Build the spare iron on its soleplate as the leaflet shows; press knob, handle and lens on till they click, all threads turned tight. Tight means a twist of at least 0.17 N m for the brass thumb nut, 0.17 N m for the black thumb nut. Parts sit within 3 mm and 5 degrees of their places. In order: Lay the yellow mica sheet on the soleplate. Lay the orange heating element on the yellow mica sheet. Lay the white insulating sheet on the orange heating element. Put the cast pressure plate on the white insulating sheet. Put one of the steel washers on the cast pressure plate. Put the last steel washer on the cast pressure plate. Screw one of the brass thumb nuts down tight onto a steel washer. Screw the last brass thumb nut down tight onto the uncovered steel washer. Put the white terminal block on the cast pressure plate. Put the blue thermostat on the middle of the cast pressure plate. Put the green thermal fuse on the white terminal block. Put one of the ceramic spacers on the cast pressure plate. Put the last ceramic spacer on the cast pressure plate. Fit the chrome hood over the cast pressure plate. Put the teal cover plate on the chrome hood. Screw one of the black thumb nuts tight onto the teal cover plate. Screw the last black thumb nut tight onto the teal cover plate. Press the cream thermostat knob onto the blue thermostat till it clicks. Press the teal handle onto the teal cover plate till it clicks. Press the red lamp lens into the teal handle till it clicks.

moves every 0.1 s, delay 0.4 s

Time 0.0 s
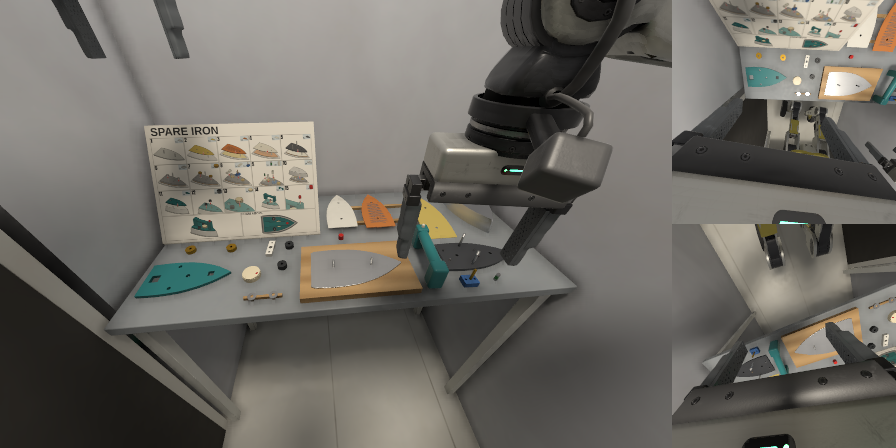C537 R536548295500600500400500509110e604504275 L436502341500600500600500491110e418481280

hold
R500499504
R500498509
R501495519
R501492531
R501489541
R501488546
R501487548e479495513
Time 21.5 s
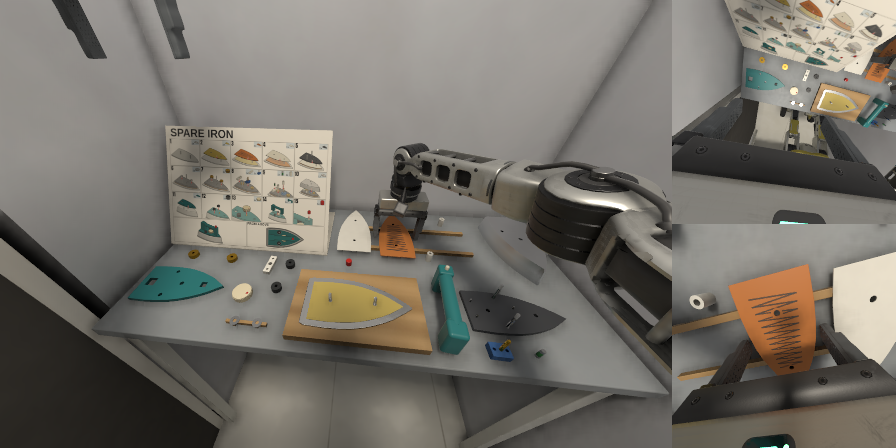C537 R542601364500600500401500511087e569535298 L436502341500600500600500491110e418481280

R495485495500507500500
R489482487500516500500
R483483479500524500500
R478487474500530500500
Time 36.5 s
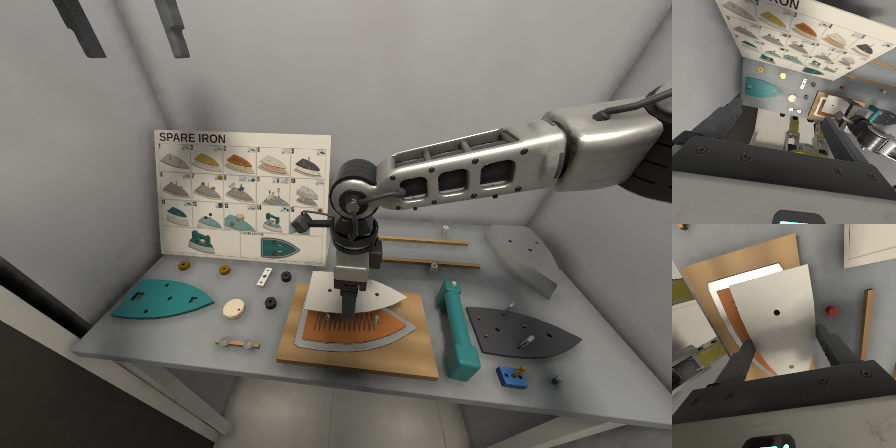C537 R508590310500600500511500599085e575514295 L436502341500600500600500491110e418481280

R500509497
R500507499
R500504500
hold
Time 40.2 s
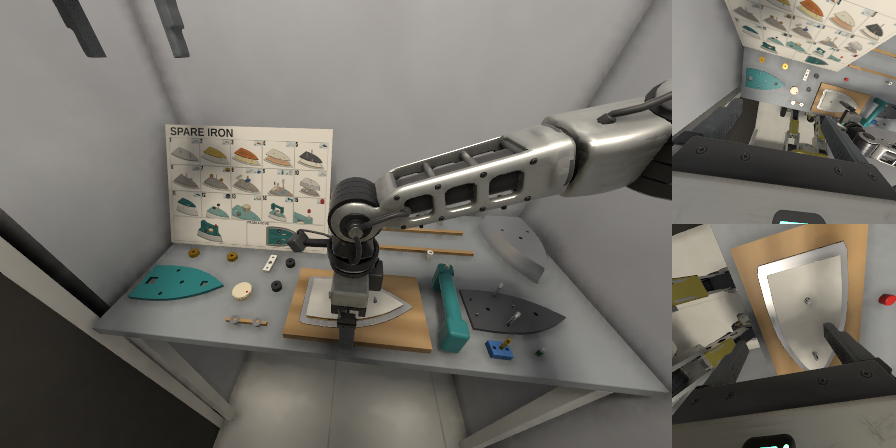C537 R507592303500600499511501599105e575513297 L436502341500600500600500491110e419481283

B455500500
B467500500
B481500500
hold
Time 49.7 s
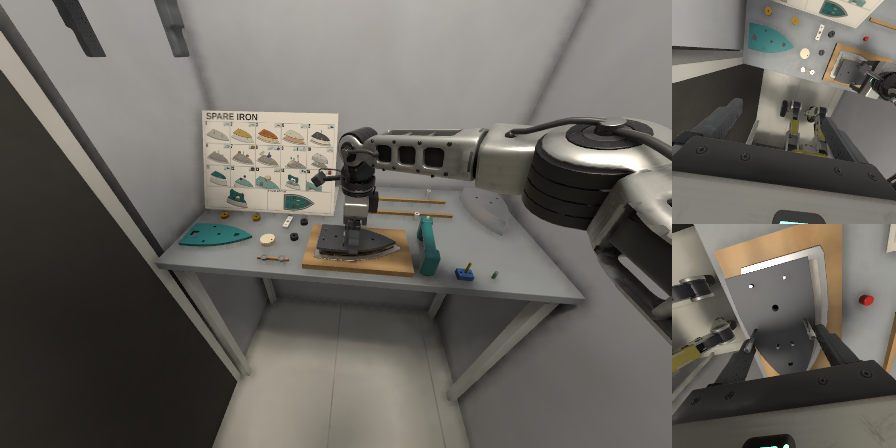C537 R512590350500600499511501599085e561524298 L436502341500600500600500491110e419481280

R500504500
hold
hold
hold
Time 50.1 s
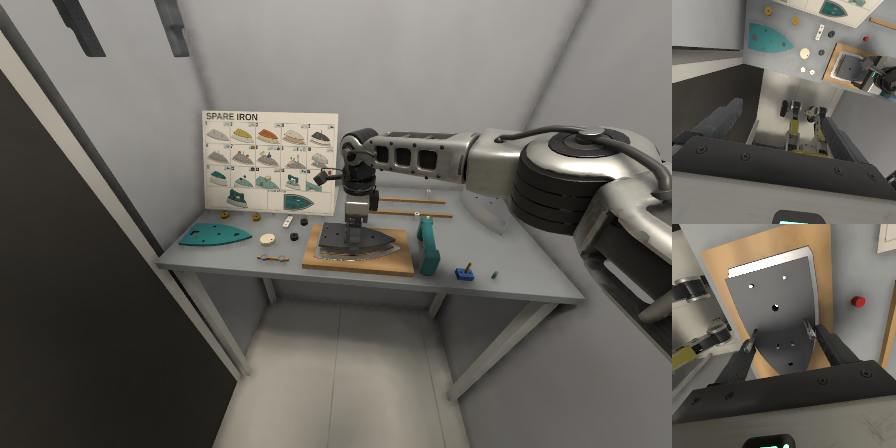C537 R513592353500600500511500599085e559526299 L436502341500600500600500491110e419481280

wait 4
R500497500
hold
R499497500
hold
hold
R500501500
R500505500
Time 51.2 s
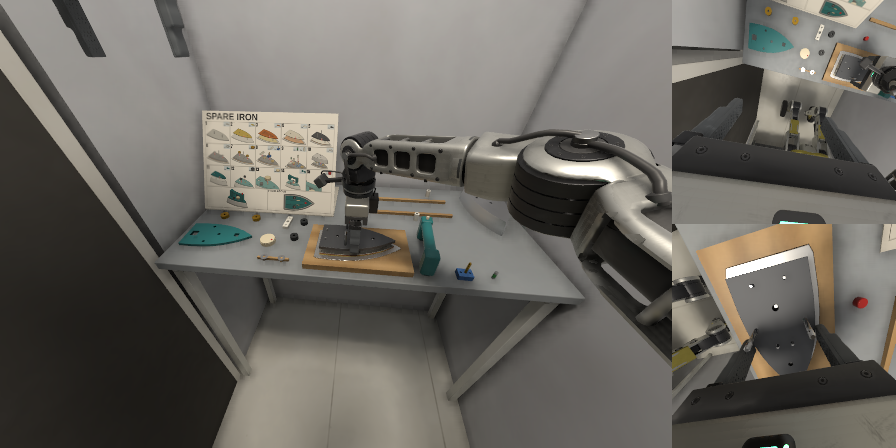C537 R513593353500600500511500599085e559526299 L436502341500600500600500491110e419481280

R500506500
R500505500
hold
R500499499
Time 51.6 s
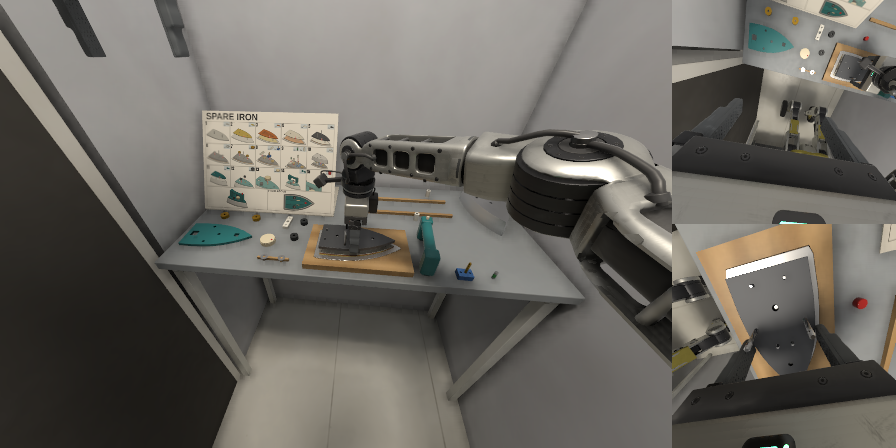C537 R513593353500600500511500599085e558527299 L436502341500600500600500491110e419481280

hold
hold
hold
R500500500499500500515 L501506500500497500460
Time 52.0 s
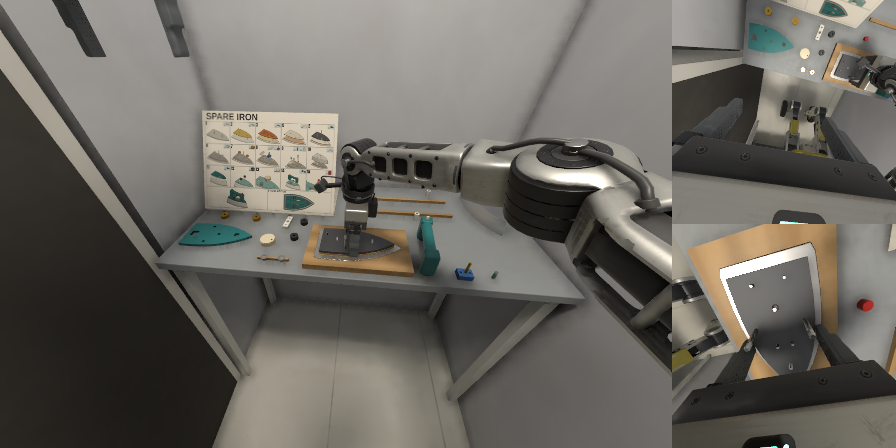C537 R513596354500600500511500599085e558528299 L436502341500600500600500491110e419481280

R500499500 L504515500500493500460
R500493500 L507529501500487500460
R502487500 L509540502500482500464
R509476499500502500500 L511549502500478500500e484508498
R519469497500506500500 L513553502500476500500e485513502
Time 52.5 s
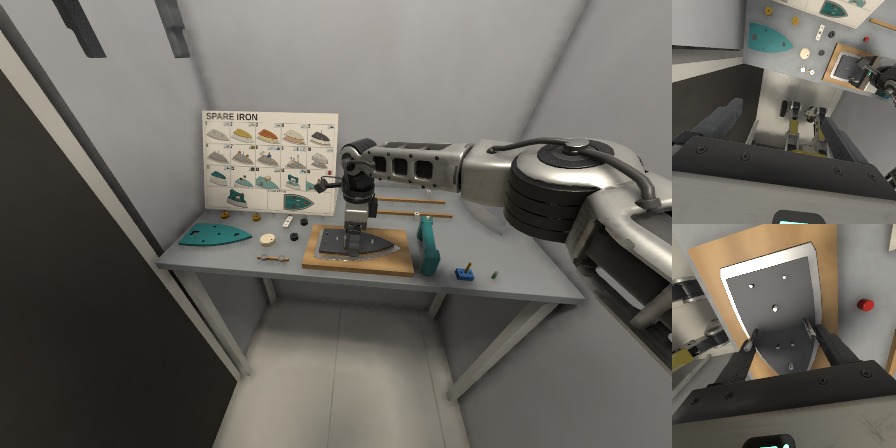C537 R513596354500600499511500599086e558528299 L436503341500600500600500493098e418481280

R533470495500510500500 L513553501500475500500e485519508
R544479494500514500500 L513553502500475500500e486523511
R551487494500516500500 L513553502500476500500e489524512
R553492493500516500500 L513554502500476499500e493522512
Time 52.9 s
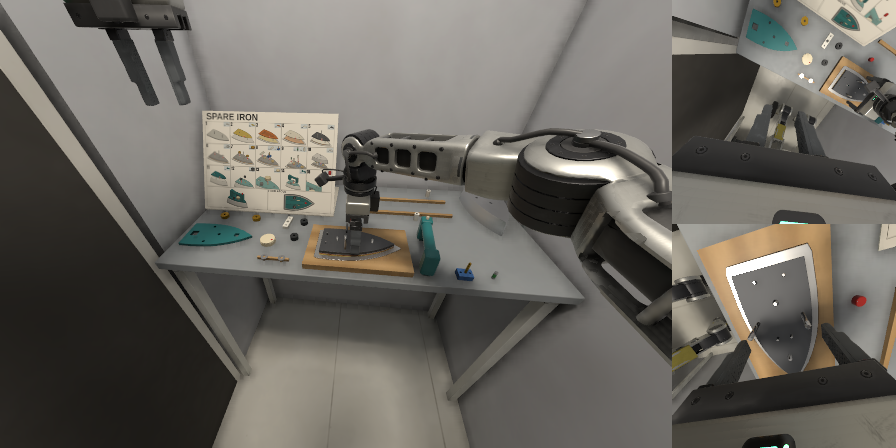C537 R515590353500600499512501599100e560525299 L440519342500600500598500518034e412484279

R554494493500516500500 L513554503500475499500e495523513
R554494493500516500500 L513553502500475500500
R553495493499516500500e533493481 L513553502500475500500
R552495493499516500500 L513553502501475500500e503522514
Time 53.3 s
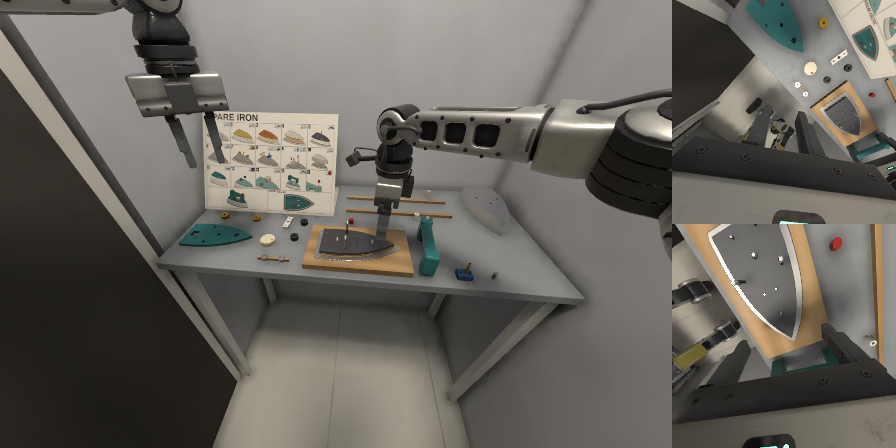C537 R532580351500600500530500595100e576518295 L446542343499600500586501551034e406493283

R546495494500514500500 L512553502501476500500e504524515
R539496495500512500500 L511550502500478500500
R531498496500510500500 L509541502500482500500e506519512
R526500497500508499500 L506531501500487500500e502519508
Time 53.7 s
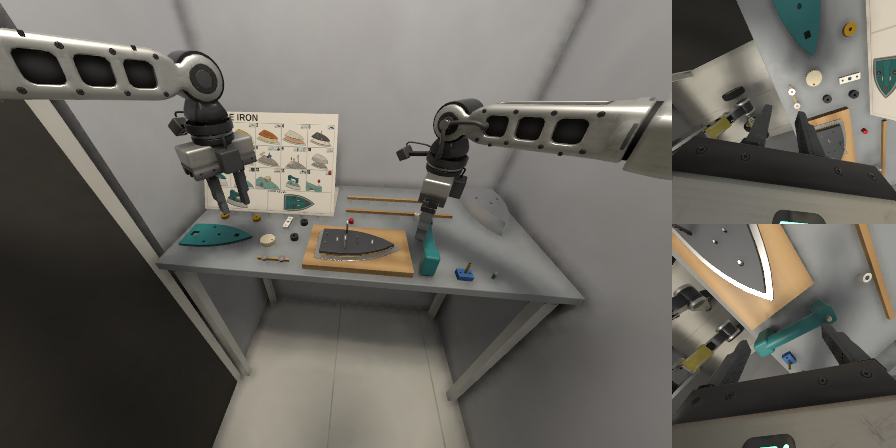C537 R555578348500600500552500585100e593515287 L451566344500600499561501579034e406502289

R519503498500505499500 L504522501500493499500e501514505
R513506498500504500500 L502516501501497499500e501508503
R506505499 L500508500e500503501
L500503499500500500500e500503501
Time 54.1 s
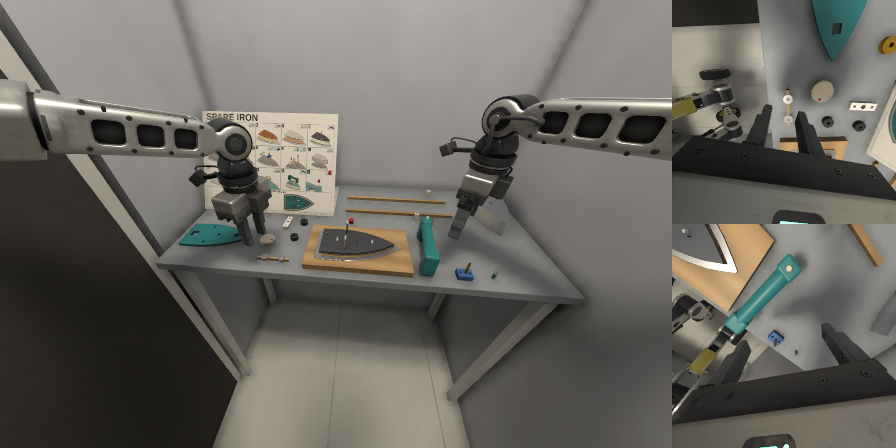C537 R572576346499600500567501574100e603514281 L456587345499600500533501594034e408511295

L500500500
hold
hold
hold
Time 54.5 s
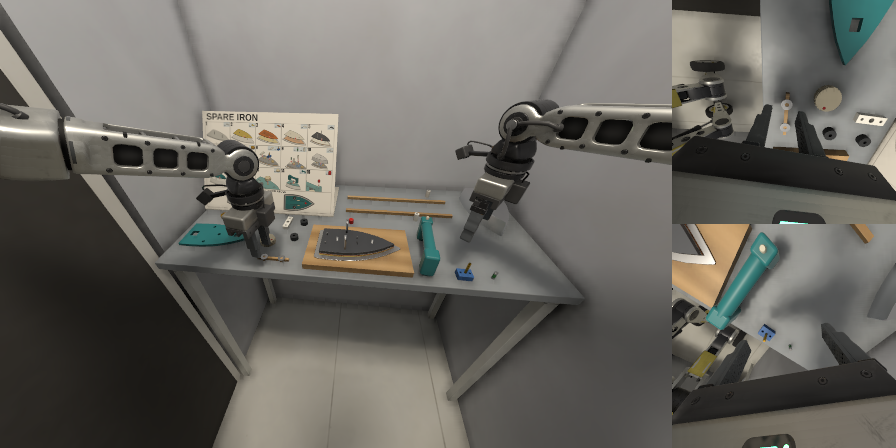C537 R578578345499600500572500569100e605515278 L457594345500600500527500596034e409515297

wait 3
R500500501
hold
R500501500
hold
hold
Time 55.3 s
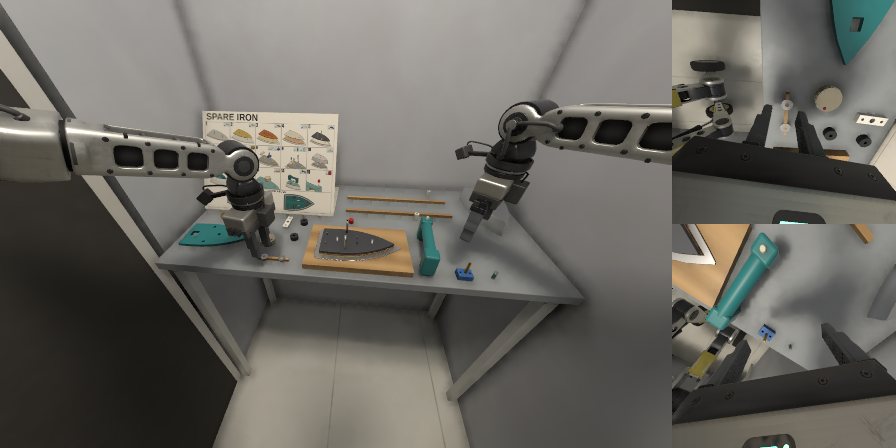C537 R578578345500600500572500570100e605515279 L457594345500600500527500596034e409516297

L499503501
L499508502
L499514503
L499517503
